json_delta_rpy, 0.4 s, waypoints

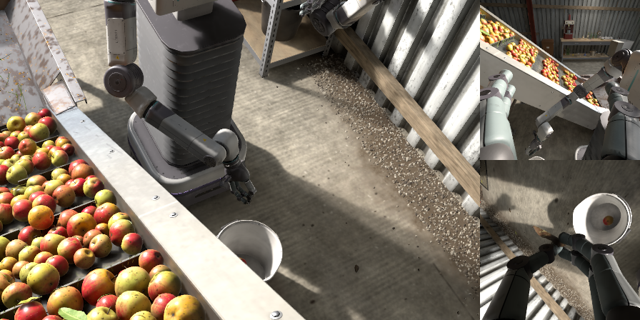R 616 -75 672, 53 19 -82, -71 -43 -56, 0, tips 0 -5 144, 12 6 146, -12 4 144. L 425 81 1367, -8 -99 -13, -100 9 -4, 126, tips 0 75 145, 12 -74 147, -12 -74 147. Camera 1400 -728 2358, -46 34 -82, 47 87 10

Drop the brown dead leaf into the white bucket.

{"right": {"position": {"x": 3.9, "y": 31.3, "z": -80.9}, "rotation": {"roll": 0.2, "pitch": -0.2, "yaw": 0.5}, "thumb": {"thumb_x": 0.0, "thumb_y": 6.6, "thumb_z": -3.5}, "index": {"index_x": 0.0, "index_y": -8.9, "index_z": -4.0}, "middle": {"middle_x": 0.0, "middle_y": -2.9, "middle_z": -1.4}}, "left": {"position": {"x": -0.1, "y": -0.4, "z": 0.1}, "rotation": {"roll": 0.0, "pitch": -0.1, "yaw": 0.0}}}
